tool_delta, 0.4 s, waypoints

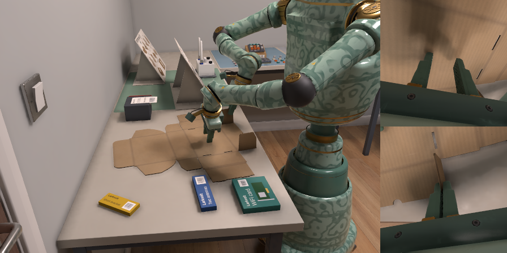R 150 512 1201, -35 93 -8, -24 -1 97, 2. L 48 548 1059, -8 93 36, -23 -37 90, 35. Base. Camera 1370, -2 43 90, 100 4 0

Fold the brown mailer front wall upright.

R549500503501503500498 L499496509499499500501 B500500500
